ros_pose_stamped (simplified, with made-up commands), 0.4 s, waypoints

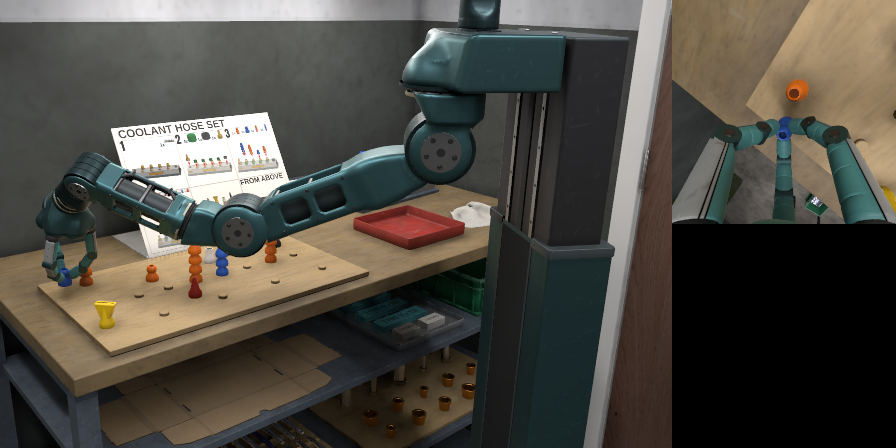R 705 -247 58, 16 -22 -96, -57 78 -27, 13, tips 0 -15 151, 13 7 152, -13 7 152. Base. Camera 434 1026 548, -18 -94 -31, -98 18 2
pose: {position: {x: 0.7052, y: -0.2474, z: 0.0579}, orientation: {x: -0.307, y: 0.942, z: -0.130, w: 0.044}}
gripper: {position: 0.0127}
thumb: {thumb_x: 0.0000, thumb_y: -0.0146, thumb_z: 0.1512}
index: {index_x: 0.0127, index_y: 0.0073, index_z: 0.1522}
middle: {middle_x: -0.0128, middle_y: 0.0074, middle_z: 0.1522}
base: {forward: 0.0000, left: 0.0000, turn_left: 0.000}

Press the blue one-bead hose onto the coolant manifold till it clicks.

pose: {position: {x: 0.7049, y: -0.2465, z: 0.0629}, orientation: {x: -0.308, y: 0.942, z: -0.129, w: 0.044}}
gripper: {position: 0.0215}
thumb: {thumb_x: 0.0000, thumb_y: 0.0110, thumb_z: 0.1355}
index: {index_x: -0.0207, index_y: -0.0113, index_z: 0.1249}
middle: {middle_x: 0.0206, middle_y: -0.0113, middle_z: 0.1249}
base: {forward: 0.0000, left: 0.0000, turn_left: 0.001}
